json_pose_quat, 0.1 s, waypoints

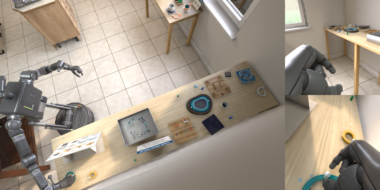R 441 -638 37, 0 27 -96, 97 23 6, 13, tips 15 27 125, 15 66 125, 6 43 74, -10 40 66, -21 39 60. L 422 329 176, 49 -49 -72, -87 -28 -40, 13, tips 15 -27 125, 15 -67 126, 7 -43 74, -10 -41 66, -21 -39 59. Base. Camera 1200 -386 1588, -8 33 -94, 100 3 -7
{"right": {"position": [0.441, -0.638, 0.037], "rotation": [0.084, -0.612, -0.779, -0.107], "gripper": 0.013, "thumb": [0.015, 0.027, 0.125], "index": [0.015, 0.066, 0.125], "middle": [0.006, 0.043, 0.074], "ring": [-0.010, 0.040, 0.066], "little": [-0.021, 0.039, 0.060]}, "left": {"position": [0.422, 0.329, 0.176], "rotation": [0.029, 0.708, -0.600, 0.372], "gripper": 0.013, "thumb": [0.015, -0.027, 0.125], "index": [0.015, -0.067, 0.126], "middle": [0.007, -0.043, 0.074], "ring": [-0.010, -0.041, 0.066], "little": [-0.021, -0.039, 0.059]}, "base": [0.000, 0.000, 0.000]}

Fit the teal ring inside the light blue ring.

{"right": {"position": [0.440, -0.635, 0.027], "rotation": [0.080, -0.610, -0.781, -0.106], "index": [0.015, 0.067, 0.125], "middle": [0.006, 0.043, 0.073], "ring": [-0.010, 0.041, 0.066]}, "left": {"position": [0.421, 0.330, 0.176], "rotation": [0.031, 0.707, -0.602, 0.371], "index": [0.015, -0.067, 0.125], "middle": [0.006, -0.044, 0.075]}}
